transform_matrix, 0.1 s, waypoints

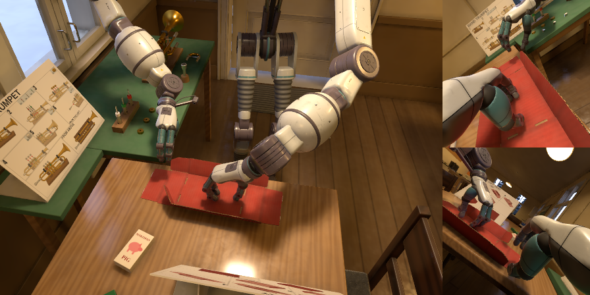R 529 -415 804, 57 -7 -82, 82 -4 57, 49, tips 22 23 153, 30 93 155, 6 93 154. L 674 -221 762, 1 0 -100, 23 97 0, 43, tips 21 -28 153, 30 -91 154, 6 -92 154. Camera 1324 -274 1591, -72 4 -69, 4 100 1
right matrix: 0.074 0.822 0.565 0.529 0.997 -0.044 -0.067 -0.415 -0.030 0.568 -0.822 0.804; gripper: 0.049; thumb: 0.022 0.023 0.153; index: 0.030 0.093 0.155; middle: 0.006 0.093 0.154
left matrix: -0.974 0.227 0.006 0.674 0.227 0.974 0.001 -0.221 -0.006 0.003 -1.000 0.762; gripper: 0.043; thumb: 0.021 -0.028 0.153; index: 0.030 -0.091 0.154; middle: 0.006 -0.092 0.154

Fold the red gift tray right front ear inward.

right matrix: 0.163 0.742 0.651 0.540 0.986 -0.113 -0.119 -0.394 -0.014 0.661 -0.750 0.791; gripper: 0.050
left matrix: -0.974 0.225 0.007 0.674 0.225 0.974 0.013 -0.217 -0.004 0.014 -1.000 0.749; gripper: 0.047; thumb: 0.021 -0.024 0.153; index: 0.030 -0.092 0.155
